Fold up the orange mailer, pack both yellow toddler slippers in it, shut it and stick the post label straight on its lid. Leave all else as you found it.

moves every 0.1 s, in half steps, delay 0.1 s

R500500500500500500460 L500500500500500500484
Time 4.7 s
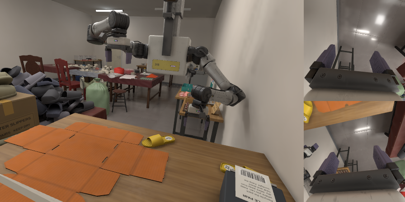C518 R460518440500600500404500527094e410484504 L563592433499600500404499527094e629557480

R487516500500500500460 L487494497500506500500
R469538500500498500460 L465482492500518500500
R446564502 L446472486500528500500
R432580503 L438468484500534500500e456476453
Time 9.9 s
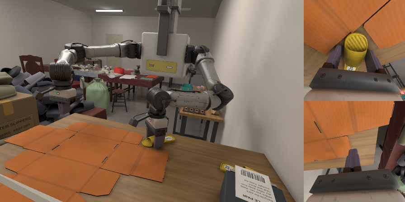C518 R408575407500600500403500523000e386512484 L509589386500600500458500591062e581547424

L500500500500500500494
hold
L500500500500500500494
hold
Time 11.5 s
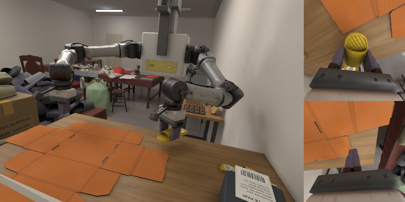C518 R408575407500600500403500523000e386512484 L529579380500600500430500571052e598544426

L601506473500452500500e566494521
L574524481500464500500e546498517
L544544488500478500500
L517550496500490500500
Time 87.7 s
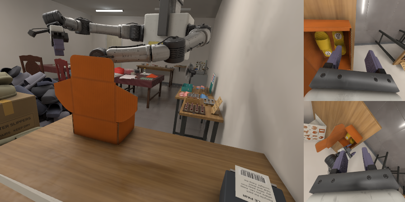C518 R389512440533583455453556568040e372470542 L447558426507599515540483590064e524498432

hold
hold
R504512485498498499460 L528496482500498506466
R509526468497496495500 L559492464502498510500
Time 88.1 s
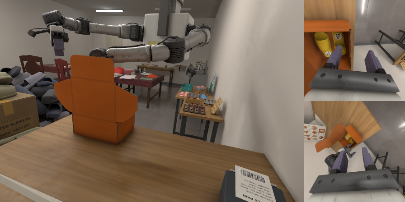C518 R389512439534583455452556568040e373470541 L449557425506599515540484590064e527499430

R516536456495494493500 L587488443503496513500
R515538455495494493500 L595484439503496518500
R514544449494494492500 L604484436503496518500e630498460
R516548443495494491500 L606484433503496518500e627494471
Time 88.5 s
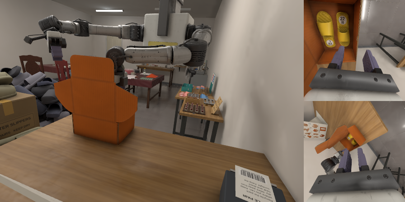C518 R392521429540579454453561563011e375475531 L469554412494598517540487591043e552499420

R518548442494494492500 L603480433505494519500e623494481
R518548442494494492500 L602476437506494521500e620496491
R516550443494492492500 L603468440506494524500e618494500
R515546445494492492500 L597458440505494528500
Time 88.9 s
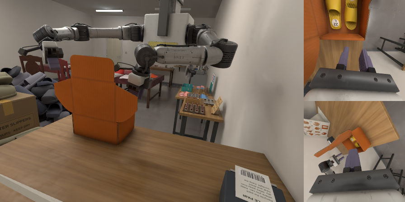C518 R396531416548574453454567558000e380483518 L491548398477595520537490592030e578498417

R515546448494494492500 L590452437506492531500
R515542448494496492500 L575448430506492534500
R514536452494496492500 L538450412508490538500
R509530458494496495500 L497458401508490538500
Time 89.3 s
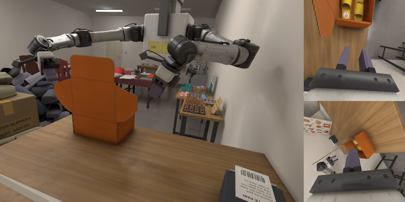C518 R399541405555569452456572553000e388492506 L507538382453585521533495594030e594497419

R505522463497498497500 L467478415507492532500
R506516465498498499500 L455502441505494525500
R506510468498498499500 L455522476
R505506473 L462532499e466512500
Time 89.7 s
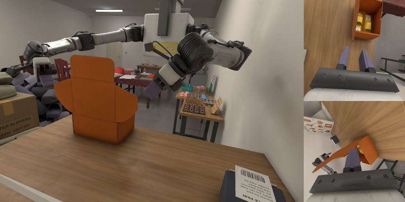C518 R400544397557567452456574550000e396496496 L499536368437574522530497595030e583500418

R504500483 L476524506500500500500e484504500
hold
hold
hold
R506500500 L486516504
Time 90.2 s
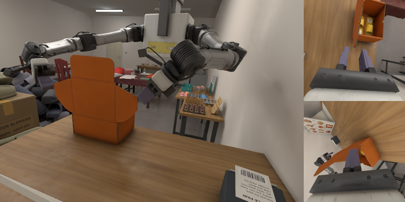C518 R401544395557566452456574550000e399496493 L496539369437574522530497595030e581501418

R511500499500502500500 L474530509
R510500501 L470534511
R507500501 L472530508
R507500498 L481522505
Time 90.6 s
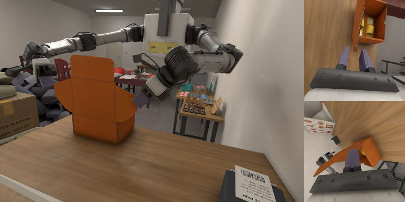C518 R402544395556567451456574551000e398496494 L491545371437574522530497595030e576504419

R504502498 L488514505
L496506502
R503500500 L500502500500498500500
hold
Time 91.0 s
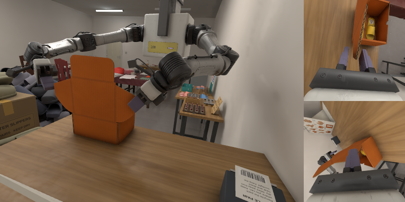C518 R403545395556566451456574551000e398496494 L489548371437574522530497595030e575505419

hold
L500500500500500500470
R501500498
hold
R504500498
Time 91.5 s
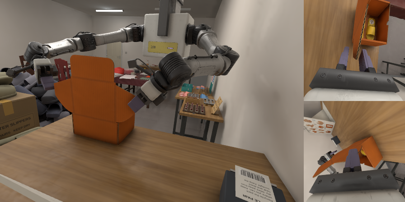C518 R404545395556567451456574551000e398496494 L489548371436574522529497596026e575505419

R506500500
R506500500
R506500505 L502500504497494500500
R509500511 L501500511497486500500
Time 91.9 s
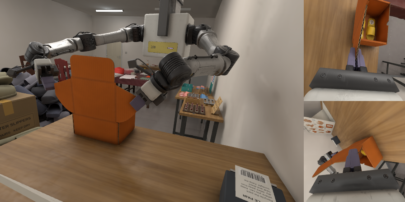C518 R404544394556567451456574551000e397496495 L489548371436574521528497596003e576505420

R512500520 L502500520497472500500
R515500528 L501500527496462499500
R521502534 L500502534496450499500
R527502536500498500500e471492538 L498504540497442500500
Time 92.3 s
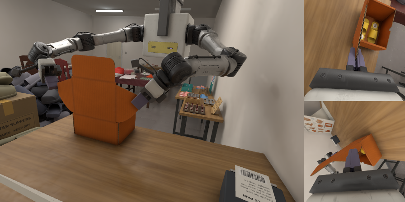C518 R406545399556567451456574551000e392496502 L490547376433574504506500600002e589506421

R531500534495494503500e473490535 L492504543497440500500e537522518
R534500531489488507500 L487504544497440500500e511554527
R542500528485482511500 L478504544497436500500e485580537
R549500523482478516500 L474504541497432503500e462580536
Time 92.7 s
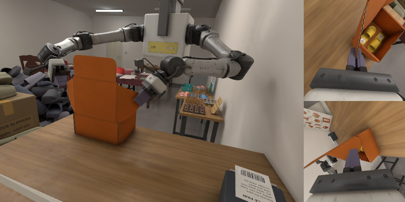C518 R412545406556567451452575546000e387494508 L489548383437574476466501594002e594511425

R551500517480474517500 L468504538497428503500
R552502512477474518500 L465504536496426505500
R552502507479476516500 L463502529496428505500
R551502501479476516500 L464502524496432505500
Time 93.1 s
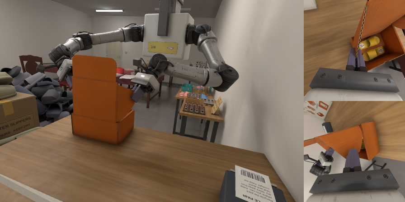C518 R424545410556567451434572523000e386495511 L483549393459571443419501559002e578530434

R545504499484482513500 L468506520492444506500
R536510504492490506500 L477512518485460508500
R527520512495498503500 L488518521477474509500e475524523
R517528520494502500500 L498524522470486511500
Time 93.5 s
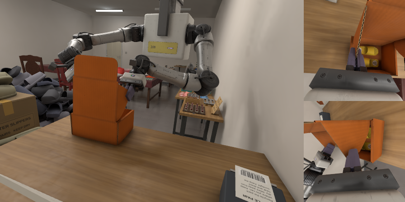C518 R432547410556567451427568508000e387496510 L477550397480564426403499526002e566536440

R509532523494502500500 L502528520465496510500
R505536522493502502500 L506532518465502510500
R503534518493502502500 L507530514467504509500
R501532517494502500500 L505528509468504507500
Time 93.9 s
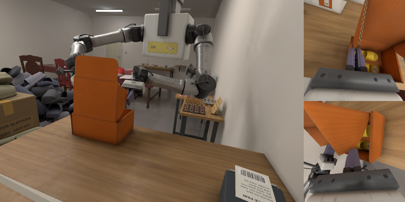C518 R434553415554565447426567506000e386500514 L478556401478542412403498523005e570542445

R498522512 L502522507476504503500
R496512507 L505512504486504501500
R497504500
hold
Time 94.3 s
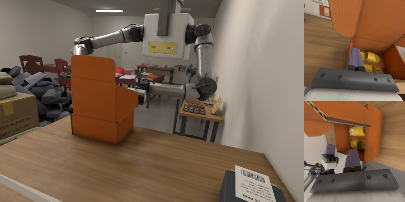C518 R434558417554564445426567506000e386502516 L479560402474528407404499526000e572543447

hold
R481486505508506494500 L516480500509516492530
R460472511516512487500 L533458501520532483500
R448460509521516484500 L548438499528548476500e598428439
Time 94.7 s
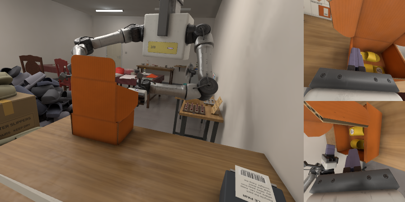C518 R431556418554564446429569511000e384500518 L481557402468533411406501534000e579540443

R442458506524516484500 L552430500533556473500e606398430
R446462496521516484500 L551430486534558471500
R452470486519514487500 L544440472533554473500
R458480475515510489500 L535452459529548478500
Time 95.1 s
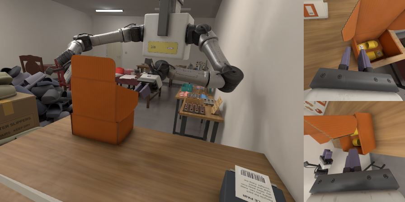C518 R420548419556566450440574530000e382495519 L491543400448559438427506568030e599517429

R466484463512508492500 L527462452527542481500
R474492463509506495500 L508484460517528489500
R481494466505504497500 L488510471507512495500
R489500483 L483520489503504497500
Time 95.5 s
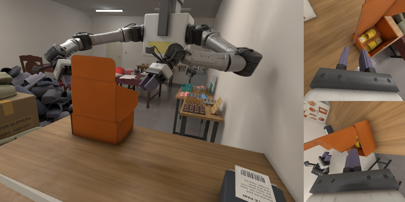C518 R413545411557566452446575539000e385495512 L495538391442573463447502585030e601505424

R494500495
hold
hold
R504500493 L489516491
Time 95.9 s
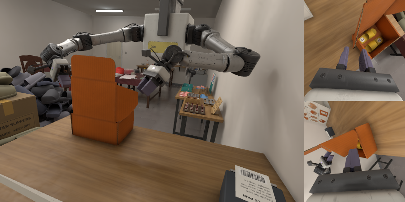C518 R412544410557567452447575540000e386495512 L493540390443573463448502585030e600505424

R509500486500498500500 L480530483500502500500
R509500486 L474534481
R505500491 L477532484
R504500495 L482526487
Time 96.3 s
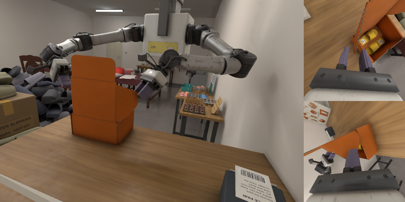C518 R413545408558567453446575539000e387496509 L490544388442573464449502586030e596508423

R503500497 L488516493
L494506495
hold
L500500500
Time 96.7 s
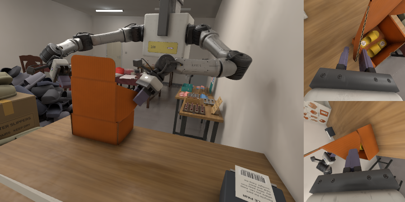C518 R413545407558567453446575539000e388496508 L487548386443573464449502586030e592509423

hold
L500500500500500500470
R501500498
hold
R503500497
R501500496
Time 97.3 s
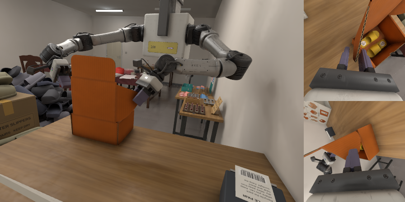C518 R414545407558567453446575539000e388496508 L487548386443573464449502586023e592510423

R501500496
R503500497499500502500
R507500498497498503500 L499500504499494502500
R512500502495496503500 L495502509497486503500
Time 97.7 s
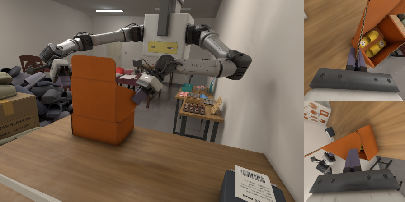C518 R414545406557567453445574538000e388496508 L487548386443573463447502585003e592510424

R520500507492490506500 L489502517499472502500e482518503
R528500510488486508500 L482500521499460502500
R536500510485482511500e496496505 L475500523497448503500
R542502509483480514500 L471502525496440505500
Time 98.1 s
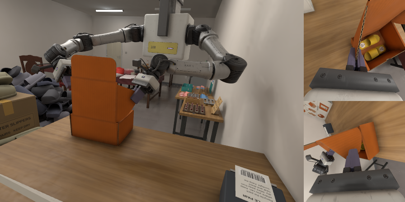C518 R420545407558567453437573527000e387496509 L484549390455572447425502566003e585516425

R546502505480478515500 L467502524495438506500
R548502501481480513500 L466502521495440506500
R543506502487486510500 L473504519491450508500
R531510503493492505500 L480508517485464508500
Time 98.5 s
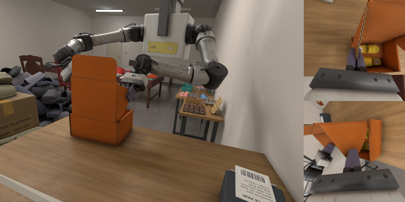C518 R430545408558566452428569508000e388497508 L477550395479568430404500529003e568525430

R517510504 L490508512489480504500
R506504502499500502500 L496504505496494502500
hold
R500500500500500500500
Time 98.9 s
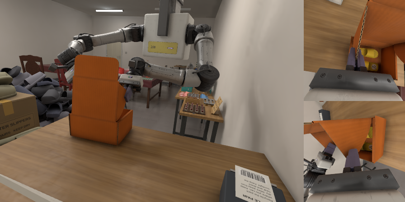C518 R432546409557567452427568506000e388497508 L476551396483564425402499521003e565527432

hold
L497500500502496501500
L494500500500492503500e487498500
R502502501 L493502502497490503500
R500504503 L495502503496492502500
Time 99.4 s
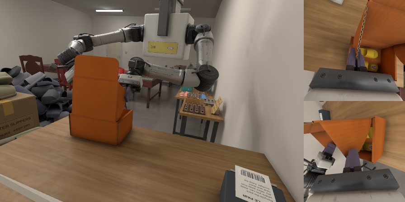C518 R432547409558566452427568506000e388497508 L475551396486564425402499517003e563527432

R500506506 L498506506493496502500
R500508506497500500500 L500508506490498502500
R503510505 L500508506490500502500
R502510507 L500508506490500502500
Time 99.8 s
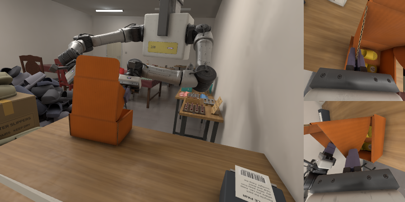C518 R432548410557566452427568506000e388498509 L475552397488560421401498514003e562528433

R500510506 L500508506490500502500
R500510506497500500500 L500508506490500502500
R503510505 L500508506490500502500
R503510505 L500508506490500502500
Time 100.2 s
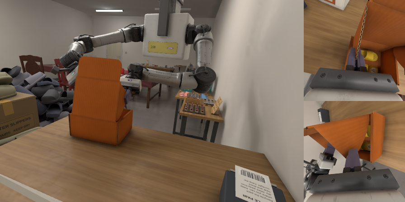C518 R432550411557566451427568505000e388499511 L475553398487554417401498514003e563530434

R502510507499500502500 L500508506490502502500
R500510506497500500500 L500508506492502501500
R502510504497500500500 L502508504492500501500
R502510504 L502508504490500502500
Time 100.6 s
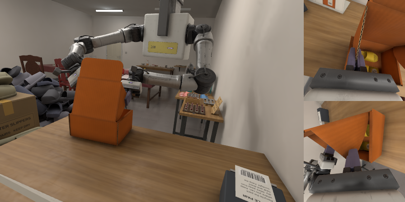C518 R433552412557565450426568504000e387501512 L476555399486547413401497515003e564532436

R500510506 L502508504490502502500
R500510506497500500500 L502510504490502502500
R502512504 L500510503490502502500
R502512504 L500510506490500502500
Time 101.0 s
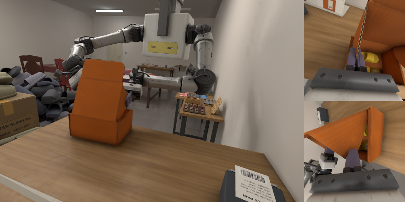C518 R433554413557564449426567503000e387502513 L476557400484540410401497516003e564533437

R500510503497500500500 L500508506490500502500
R500510503 L502508504490502502500e501500498
R502510504 L500510503490502502500
R500510503499500502500 L500508503490502502500
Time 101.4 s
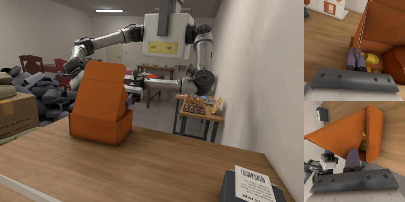C518 R433557414557564448426567502000e387504514 L476559401483533407401497517003e565534437

R500510503 L500508503493502502500
L500506503496500502500
R502502501498500499500 L502502501
hold
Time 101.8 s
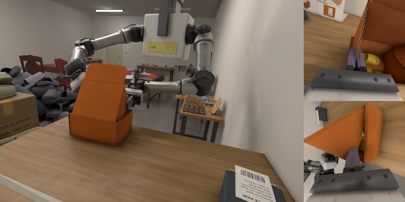C518 R433558414556564447426567501000e387504514 L476560401483528406402497517003e565535438

R500500500
R500500500500500500540
R485486503500500500540
R461464506502502501540e488496521
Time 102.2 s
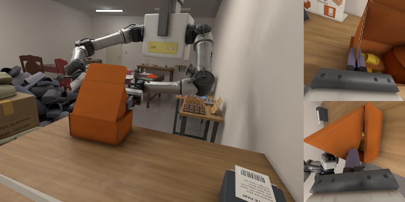C518 R433558415557563447426567501000e387504515 L476560401483529406402497517003e565535438

R446442502511518499540
R446432496524540499540
R455432488530556499540
R469442484533560499535
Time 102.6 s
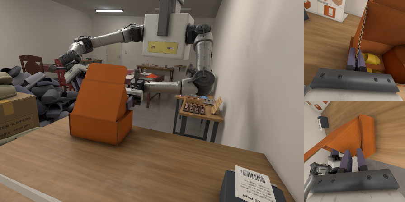C518 R422545415546570445428566523025e382493517 L476560401483529406402497517003e565534438

R480450483537564497500
R481446482541570498500
R491442477542574496500
R521442466541576498500
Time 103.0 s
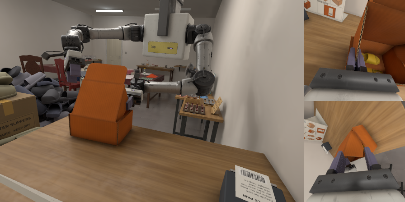C518 R417534411520584450453553570056e384479509 L476560401483529406402497517003e565534438

R553448456541574498500
R578450448541570498500
R589454450535564498500
R597468456527550499500
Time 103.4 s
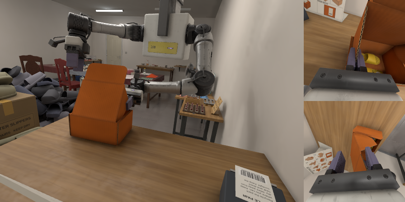C518 R427524402502595469494531595056e395471492 L476560401483529406402497517003e565534438

R598484465518534500500
R589500475510518501500
R573512491
R547522513
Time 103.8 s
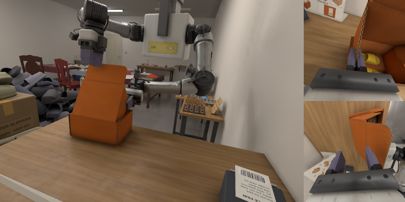C518 R449520394496599484521517596056e416468475 L476560401483529406402497517003e565534438

R522522526
R506518524
R503516518
R501520517
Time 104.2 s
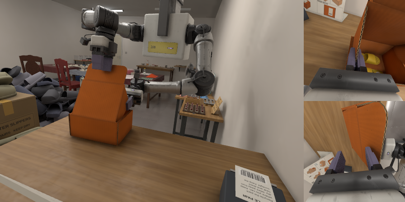C518 R454524398496598483521517596056e414469476 L476560401483529406402497517003e565534438

R503526518501500498500
R503532515
R503538513
R501542511e496512502
